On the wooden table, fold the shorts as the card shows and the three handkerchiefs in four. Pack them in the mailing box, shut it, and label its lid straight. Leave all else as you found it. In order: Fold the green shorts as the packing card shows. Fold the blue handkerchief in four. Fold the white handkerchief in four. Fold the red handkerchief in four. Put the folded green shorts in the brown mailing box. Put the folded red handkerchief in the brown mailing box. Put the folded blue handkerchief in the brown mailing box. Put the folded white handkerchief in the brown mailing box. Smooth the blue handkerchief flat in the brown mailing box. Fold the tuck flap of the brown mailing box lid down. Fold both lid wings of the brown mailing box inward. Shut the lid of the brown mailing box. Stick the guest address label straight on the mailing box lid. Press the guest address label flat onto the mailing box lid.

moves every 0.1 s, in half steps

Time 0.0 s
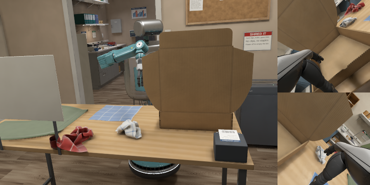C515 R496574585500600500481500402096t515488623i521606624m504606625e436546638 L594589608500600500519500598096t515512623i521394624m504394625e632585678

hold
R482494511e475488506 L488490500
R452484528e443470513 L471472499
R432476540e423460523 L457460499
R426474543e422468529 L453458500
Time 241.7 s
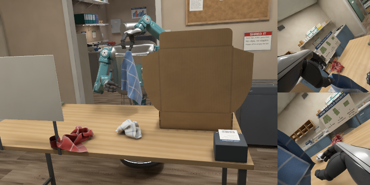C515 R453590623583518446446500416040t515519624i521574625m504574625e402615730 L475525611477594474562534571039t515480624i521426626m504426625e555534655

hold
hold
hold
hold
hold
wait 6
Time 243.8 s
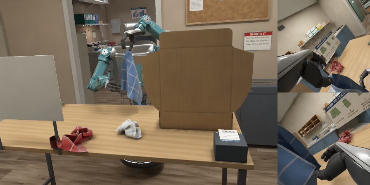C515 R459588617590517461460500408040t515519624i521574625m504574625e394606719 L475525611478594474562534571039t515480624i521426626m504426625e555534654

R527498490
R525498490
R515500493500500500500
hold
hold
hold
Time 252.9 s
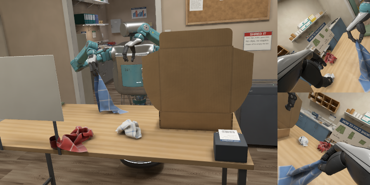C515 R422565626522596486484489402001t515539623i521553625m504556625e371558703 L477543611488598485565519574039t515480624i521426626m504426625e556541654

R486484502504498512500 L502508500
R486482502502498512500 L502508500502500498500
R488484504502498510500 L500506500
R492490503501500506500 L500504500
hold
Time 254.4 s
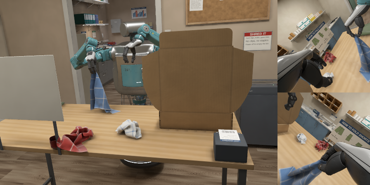C515 R418561627513599488486490401001t515539623i521553625m504556625e371553702 L477545611489598486565518574039t515480624i521426626m504426625e557542654

hold
hold
hold
hold
hold
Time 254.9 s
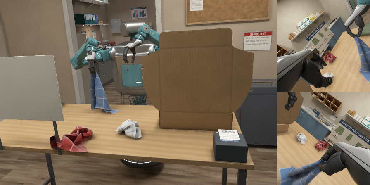C515 R418561627513599488486490401001t515539623i521553625m504556625e371553702 L477545611489598486565518574039t515480624i521426626m504426625e557542654

hold
hold
hold
hold
hold
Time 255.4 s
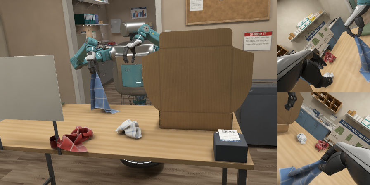C515 R418561627513599488486490401001t515539623i521553625m504556625e371553702 L477545611489598486565518574039t515480624i521426626m504426625e557542654

hold
hold
hold
hold
hold
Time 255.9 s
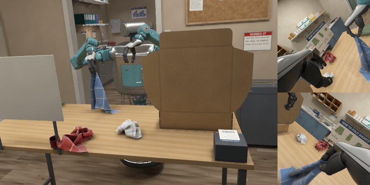C515 R418561627513599488486490401001t515539623i521553625m504556625e371553702 L477545611489598486565518574039t515480624i521426626m504426625e557542654

hold
hold
R500498500
R508488497498496502500t501504499i500496499m500498499 L509510503496502503500e523506506
R517476493497492507500t501507498i500495498m500497499 L517520505493504507500
R523470492497492507500i500494498 L523524504493504509500
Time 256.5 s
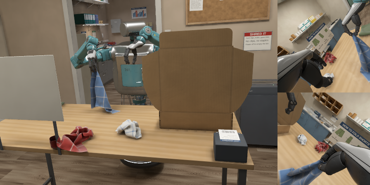C515 R419558626511599488489489401000t515539623i521553625m504554624e373552701 L479547611486598484565521573039t515480624i521426626m504426625e561543655

R525470492497492507500t501508498 L523522504491504510500
R521470492497492507500 L521524505491504508500
R521470494497492507500m500499500 L523524504491504508500
R521470494497492507500i499493498 L523524504491504508500
R523472492497490507500 L523524504493504507500
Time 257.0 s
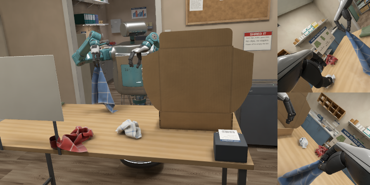C515 R426550624505599486498486401000t515539624i521553625m504553624e377546697 L485554612478595476566533568039t515480624i521426626m504426625e572551659

R523472492497492507500t501508497 L521524505493504509500
R523472492497492507500t501509497i500492497m500498499 L521524505491504510500
R521470492495492507500 L523524506491504508500
R521470494495492505500m500499500 L523524506493504507500
R519472495496494503500e513476494 L523524506491504510500
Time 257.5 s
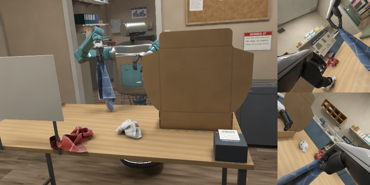C515 R431542622501598482506482402000t515540624i522552625m504552624e383541694 L491560613469590470565543563039t515480624i521426626m504426625e582557666

R517476493496496501500 L524526508491502510500
R515476493496496501500 L524526510491502510500
R515476493496496499500 L524524510491504510500
R515476495498496498500 L524524510491504510500
R515478493498496500500 L524524510492504511500
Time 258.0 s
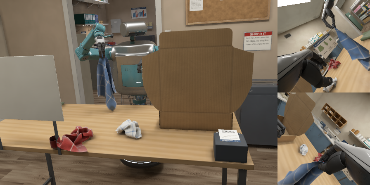C515 R435536621502598480510480403000t515540624i522552625m504552624e386536692 L497566616460585464563553557039t515480624i521426626m504426625e592561676

R515476493496496501500 L524526508492504511500
R515476493 L524526508491504510500
R515476495496498499500 L524526510491502510500
R515478495496496499500 L524524510491502510500
R515476493496496501500 L524524510491504510500
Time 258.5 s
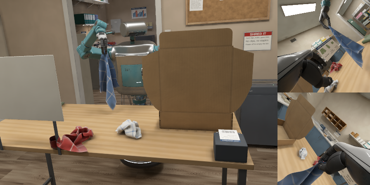C515 R440529619503597477513477404000t515540624i522552625m504552624e390533691 L503572618452577459559564550039t515480624i521426626m504426625e601561687

R515476493496498501500 L524524508491504510500
R517478493496498499500 L524526508492502511500
R515478493496496499500 L522524509491502510500
L513516508
R502496500 L507506503498502502500
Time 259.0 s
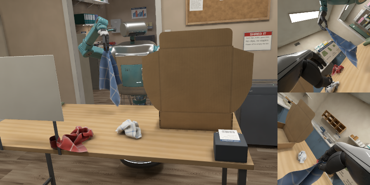C515 R443525617504597474515474405000t515540624i522552625m504552624e393529690 L508577620445571455555571544039t515480624i521426626m504426625e606559694

R500500500
hold
hold
hold
hold
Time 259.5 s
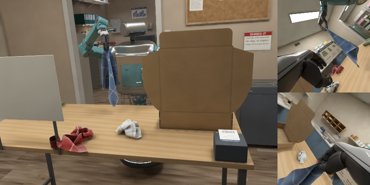C515 R443525617504597474515474405000t515540624i522552625m504552624e393529690 L508577620445570455555571544039t515480624i521426626m504426625e606559694

hold
hold
hold
hold
hold
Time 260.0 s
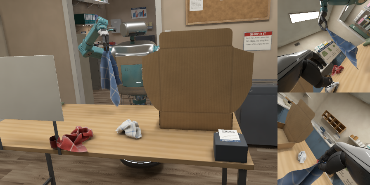C515 R443525617504597474515474405000t515540624i522552625m504552624e393529690 L508577620445570455555571544039t515480624i521426626m504426625e606559694

hold
hold
hold
hold
hold
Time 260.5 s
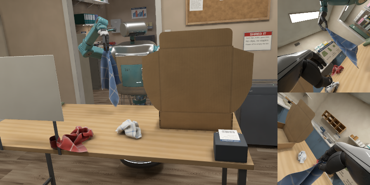C515 R443525617504597474515474405000t515540624i522552625m504552624e393529690 L508577620445570455555571544039t515480624i521426626m504426625e606559694

hold
hold
hold
hold
hold
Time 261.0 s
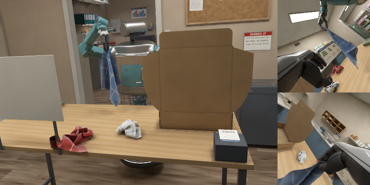C515 R443525617504597474515474405000t515540624i522552625m504552624e393529690 L508577620445570455555571544039t515480624i521426626m504426625e606559694

hold
hold
hold
hold
hold
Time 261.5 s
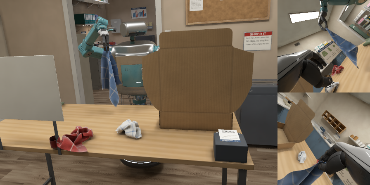C515 R443525617504597474515474405000t515540624i522552625m504552624e393529690 L508577620445570455555571544039t515480624i521426626m504426625e606559694

hold
hold
hold
hold
hold
hold
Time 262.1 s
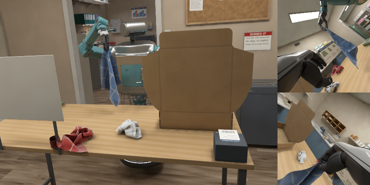C515 R443525617504597474515474405000t515540624i522552625m504552624e393529690 L508577620445570455555571544039t515480624i521426626m504426625e606559694

hold
hold
hold
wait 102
L494500501511498506500
L488500500521496515500
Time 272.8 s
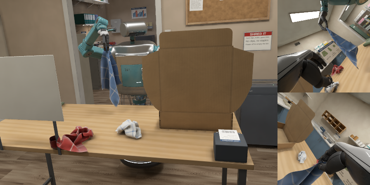C515 R443525617504597474515474405000t515540624i522552625m504552624e393529690 L507577620444571457553571546039t515480624i521426626m504426625e605559694

L486500500523496518500
L488500500523498518500
L488498502523498518500
L486500502523496518500i500501500
L486502502525496518500
